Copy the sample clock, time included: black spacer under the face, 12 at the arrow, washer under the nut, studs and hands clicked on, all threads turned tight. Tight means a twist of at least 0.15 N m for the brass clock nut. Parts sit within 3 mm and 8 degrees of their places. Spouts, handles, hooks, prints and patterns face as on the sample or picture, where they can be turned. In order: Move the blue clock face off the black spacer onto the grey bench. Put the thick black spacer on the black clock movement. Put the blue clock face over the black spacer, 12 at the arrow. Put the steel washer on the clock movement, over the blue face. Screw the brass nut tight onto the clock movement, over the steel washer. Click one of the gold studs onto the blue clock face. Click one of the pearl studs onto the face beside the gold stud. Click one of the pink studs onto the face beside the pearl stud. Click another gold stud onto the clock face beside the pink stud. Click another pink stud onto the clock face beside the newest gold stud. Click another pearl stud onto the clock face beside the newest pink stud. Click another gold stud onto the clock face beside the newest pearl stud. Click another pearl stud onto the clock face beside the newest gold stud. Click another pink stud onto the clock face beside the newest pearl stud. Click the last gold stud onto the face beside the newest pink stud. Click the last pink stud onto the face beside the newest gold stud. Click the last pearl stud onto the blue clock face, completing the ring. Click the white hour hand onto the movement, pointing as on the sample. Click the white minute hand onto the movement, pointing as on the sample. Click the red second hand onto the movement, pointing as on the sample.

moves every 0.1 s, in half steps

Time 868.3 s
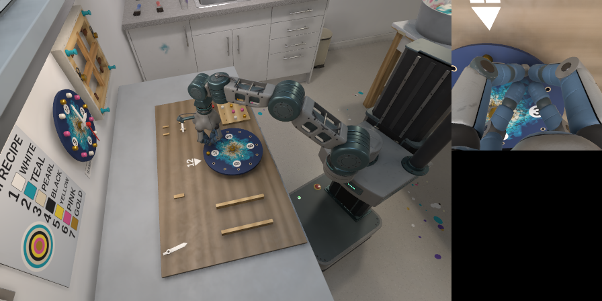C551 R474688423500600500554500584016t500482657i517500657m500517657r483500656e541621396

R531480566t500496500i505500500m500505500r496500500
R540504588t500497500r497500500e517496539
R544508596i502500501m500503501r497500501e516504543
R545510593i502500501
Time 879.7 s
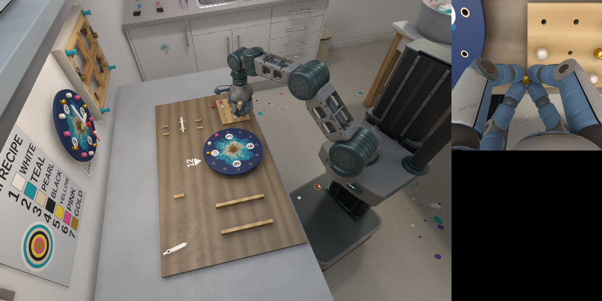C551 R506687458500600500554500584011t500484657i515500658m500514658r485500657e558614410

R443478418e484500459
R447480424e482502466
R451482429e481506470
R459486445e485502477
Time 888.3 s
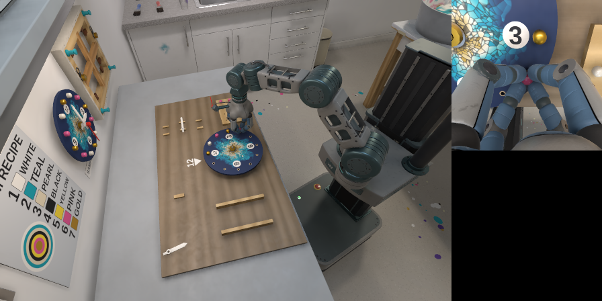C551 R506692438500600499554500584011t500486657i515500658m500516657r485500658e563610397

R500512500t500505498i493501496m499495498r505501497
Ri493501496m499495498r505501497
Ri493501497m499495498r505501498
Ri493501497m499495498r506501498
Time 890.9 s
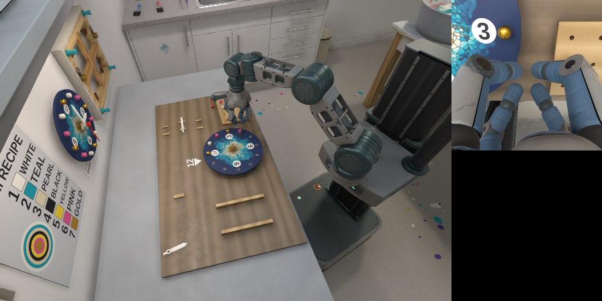C551 R504687451500600500554500584022t500479657i521500657m500521657r479500657e560612403

R486528596r498500501
R488538574t500499500
R491542550e483534534
R496540524
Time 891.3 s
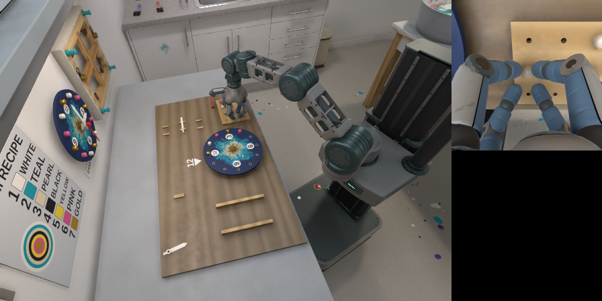C551 R501695465500600499554501584025t500478657i522500657m500522658r478500658e553619415

R500534506
R502520499
hold
Rm500501500
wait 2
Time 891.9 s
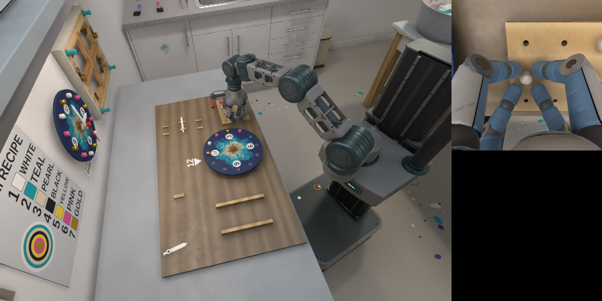C551 R502698466500600500554500584024t500478657i522500657m500521657r478500657e553621416

R499502498t500505500i495500500m500496500r505500500
R499502496
Rt500505500i495500500m500495500r505500500
Rt500505500i495500500m500495500r505500500
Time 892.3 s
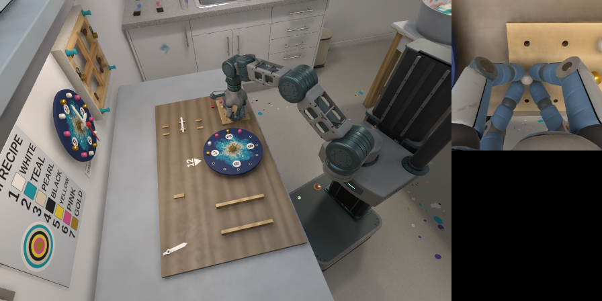C551 R502698465500600500555500584015t500483658i517500657m500517657r483500657e553621416

Rt500505500i495500500m500495500r505500500
Rt500503500i495500500m500498500r505500500
Rt500502498i497500498m500496498r503500498
Rt500505496i492500495m500492495r508500495
hold
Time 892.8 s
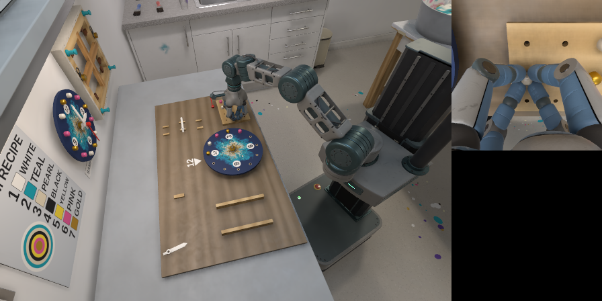C551 R502698465500600500555500584011t500485657i515500657m500515657r485500657e553621416

Rt500505498m500493496
R499490498
R501478496r507500497
R504466486
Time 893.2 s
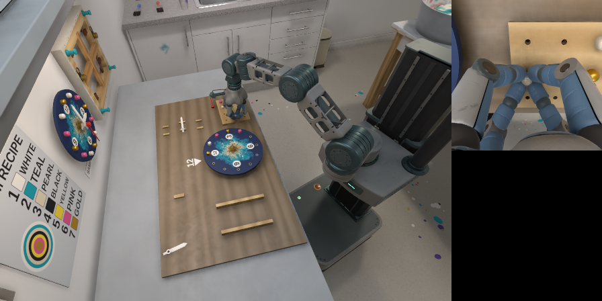C551 R502695465500600500555500584011t500485657i515500657m500515657r485500657e553620415

R513462471
R524458447
R534458428
R538462414
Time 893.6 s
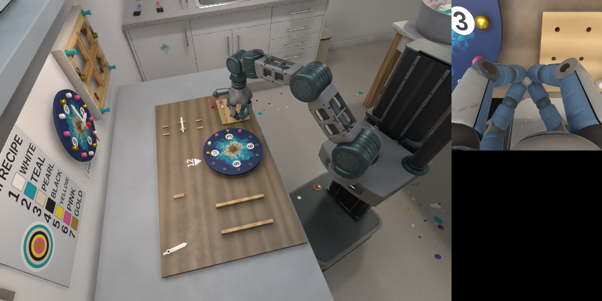C551 R506688455499600500554501584011t500485657i515500657m500515657r485500657e559613407

R541470409
R541478411
R539486416e554474443
R529492435e542486459
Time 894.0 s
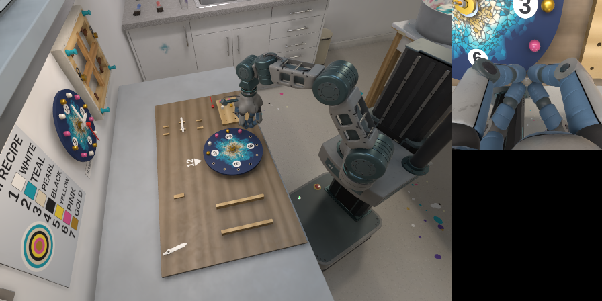C551 R515683435499600500554500584011t500485657i515500657m500515657r485500657e571605394

R520496455
R510498476
hold
hold
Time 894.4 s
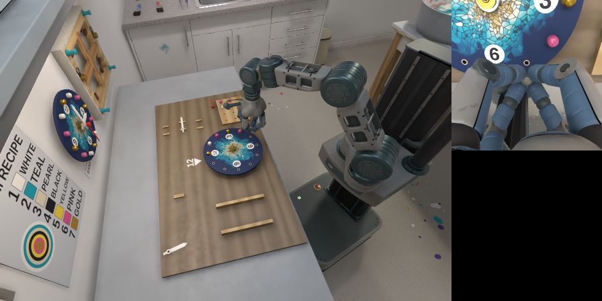C551 R517682430500600500555500584011t500485657i515500657m500515657r485500657e576604390

hold
R500516500
R498530499
R499538498
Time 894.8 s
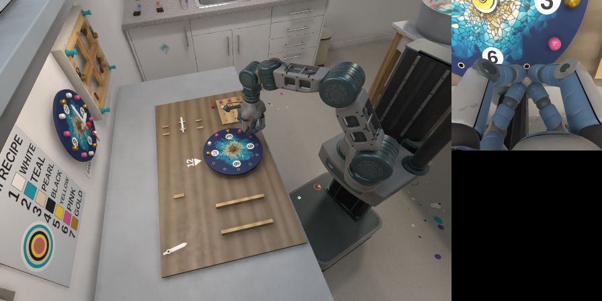C551 R517685430500600499555500584011t500485657i515500657m500515657r485500657e575605390

R500536500
R500532500
R500524500
R500514500
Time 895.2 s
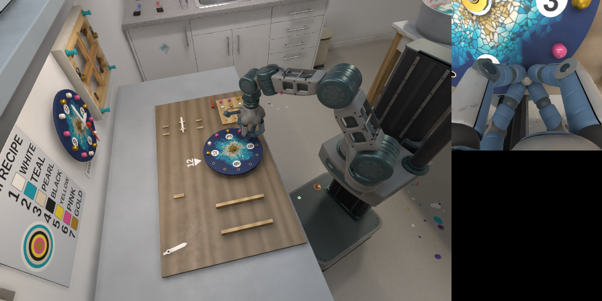C551 R517692430500600499554500584011t500485657i515500657m500515657r485500657e574606391

hold
hold
hold
R500496500t500512493i482500490m500482490r519500489
Rt500523486i467500477m500467477r534500476
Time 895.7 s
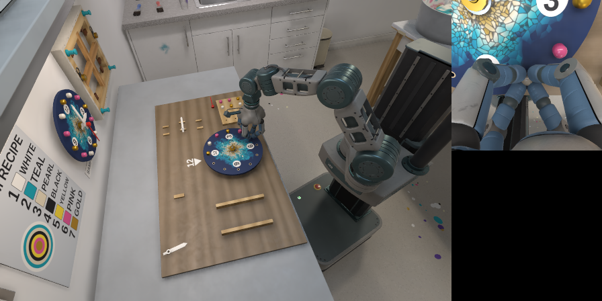C551 R517692430500600500554500584010t500486657i514500657m500515657r486500657e574606391

R500496500t500531477i456500461m500456462r544500461
R498500501
R498510499t500527481i460500467m500461468r540500467
R497520497t500523485i465500473m500465473r535500472
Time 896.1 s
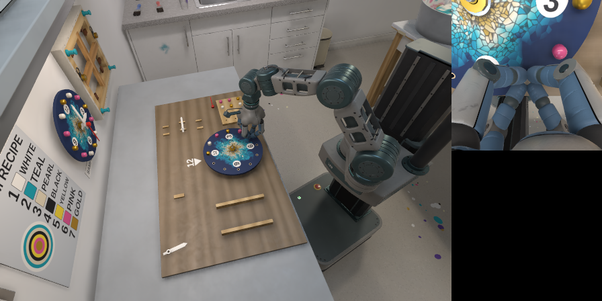C551 R517693430500600500555500584006t500488655i513500656m500513656r487500656e574606391

R495526495t500519488i469500478m500469478r531500477
R495534495t500516491i474500483m500474483r527500482
R495536495t500513493i479500487m500478487r522500487
Rt500511495i482500490m500482490r518500490
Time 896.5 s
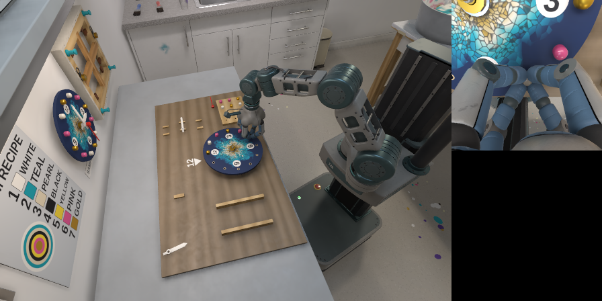C551 R517693430499600500555500584008t500488656i513500656m500514656r486500656e573607391

Rt500509496i485500492m500484492r516500492
Rt500507497i487500493m500486493r514500493
hold
R495522497t500504498i493500497m500493497r507500497
R498502499t500501500i499500500m500499500r501500500
R499480504t500498500i502500500m500502500r498500500
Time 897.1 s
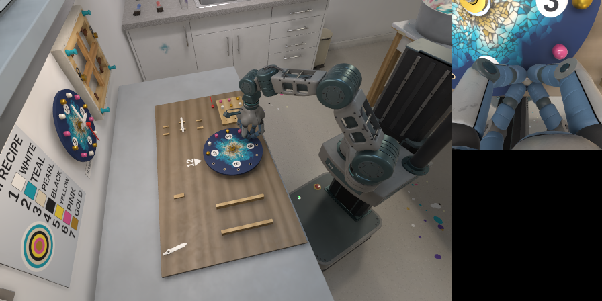C551 R517693430500600500555500584011t500486657i515500657m500516657r485500657e573606391

R498458513t500496500i504500500m500504500r496500500
R490454536t500494500i506500500m500505500r494500500
R476476569t500494500m500505500
R466500591t500496501i504500500e450532558
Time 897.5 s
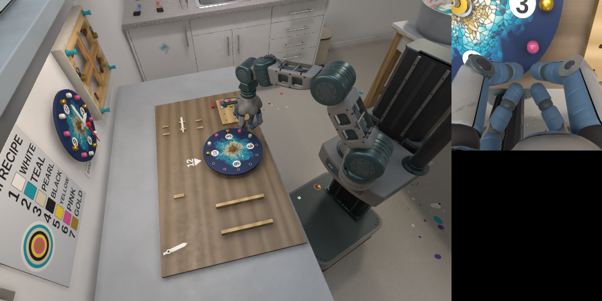C551 R513686440500600500554500584021t500480656i520500657m500520657r480500657e570606395

R464508600t500497501m500502500r498500500e448540565
R467510597
R466510599
R466512599
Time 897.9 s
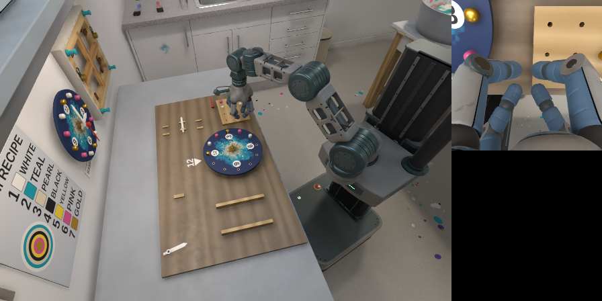C551 R506688461500600499554500584025t500478657i521500657m500522657r478500657e559614409

R465514597i501500500
R467514597502500501500
R467514597
R472520583
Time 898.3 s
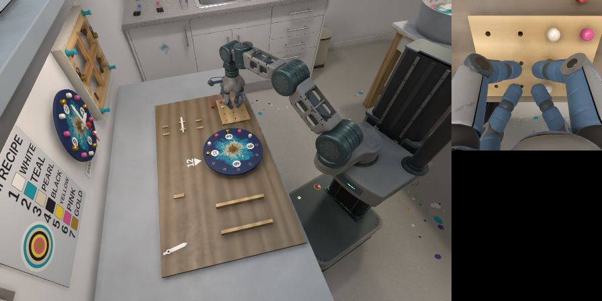C551 R500690479500600500554500584025t500478657i522500657m500522657r478500657e548622426

R480530560
R488536532e484532532
R495534512
R499526502
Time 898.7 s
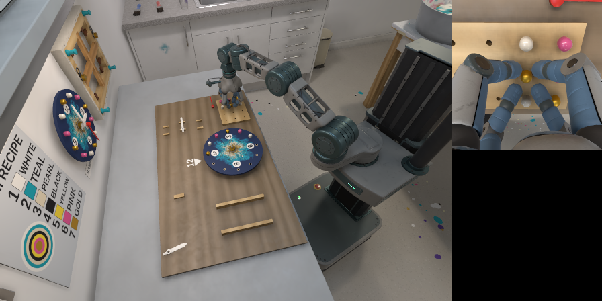C551 R497697487500600500554500584025t500478657i522500657m500522657r478500657e545628434

hold
hold
Rt500504500i497500500m500496500r504500500
R499502498
Rt500504500
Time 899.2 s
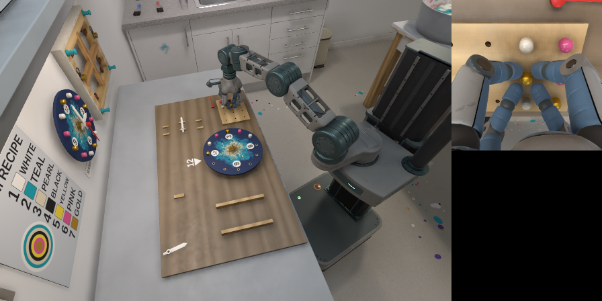C551 R497698487500600500554500584021t500480657i521500657m500520657r480500657e545628433

Rt500504500i497500500m500496500r504500500
Rt500504500i497500500m500496500r504500500
Rt500505500i497500500m500496500r504500500
Rt500505500i496500501m500501500r499500500
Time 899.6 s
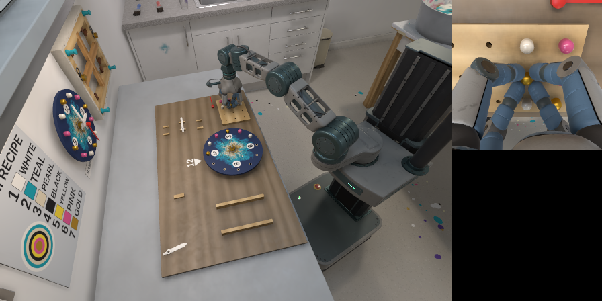C551 R496698487500600500554500584013t500484658i517500657m500516658r484500658e545628433

R502504499t500501500m500501500r499500500
Ri496500501
Rt500503499i498500499m500496499r503500499
Rt500507497i494500496m500492496r508500496
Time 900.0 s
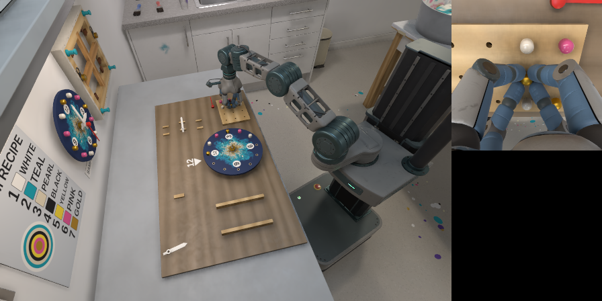C551 R496698487499600500554500584014t500485658i515500658m500517658r483500658e545628433

Ri494500496m500491496r509500496
hold
hold
Ri494500497r507500497
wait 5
R502502499
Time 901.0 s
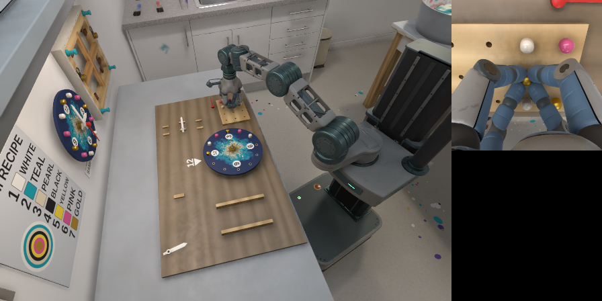C551 R497698487500600500554500584011t500486658i514500657m500516657r484500657e545628433

R502490499
R502476499
R504460491t500504498i496500498m500495498r505500498
R509454479
